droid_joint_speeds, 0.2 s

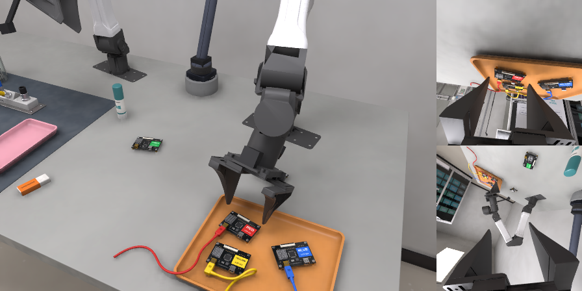R joints 16 7 75 90 28 -118, 346 -82 279, -17 87 -46, -72 -43 -54, 75. L joints -21 -5 133 18 76 -17, 376 389 39, 59 -4 -80, 3 100 -2, 75. Camera 781 602 531, -65 -45 -61, -57 82 0

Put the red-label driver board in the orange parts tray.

[0.00, 0.00, 0.00, 0.00, 0.00, 0.00, 0.00, -0.03, -0.25, -0.47, 0.71, -0.02, -0.03, 0.00]
